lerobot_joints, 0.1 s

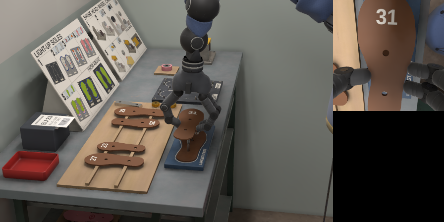R joints 125 34 -121 130 -64 12 25, 594 -140 87, 6 0 -100, -92 40 -6, 50, tips 0 -37 161, 15 36 161, -15 33 161. Torso joints 597. Camera 870 1295 789, -13 -90 -41, -99 16 -3
{"j1.pos": 124.9, "j2.pos": 33.8, "j3.pos": -121.2, "j4.pos": 130.3, "j5.pos": -64.4, "j6.pos": 11.7, "j7.pos": 25.4, "grip.pos": 33, "thumb_x.pos": 0.0, "thumb_y.pos": -37.2, "thumb_z.pos": 160.5, "index_x.pos": 15.2, "index_y.pos": 36.5, "index_z.pos": 161.3, "middle_x.pos": -15.2, "middle_y.pos": 33.3, "middle_z.pos": 160.7, "t1.pos": 596.9}

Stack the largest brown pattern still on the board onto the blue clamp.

{"j1.pos": 123.7, "j2.pos": 34.3, "j3.pos": -121.7, "j4.pos": 131.1, "j5.pos": -64.0, "j6.pos": 10.4, "j7.pos": 24.4, "grip.pos": 23, "thumb_x.pos": 0.0, "thumb_y.pos": -31.1, "thumb_z.pos": 159.2, "index_x.pos": 15.2, "index_y.pos": 29.4, "index_z.pos": 159.1, "middle_x.pos": -15.2, "middle_y.pos": 30.5, "middle_z.pos": 159.9, "t1.pos": 596.9}
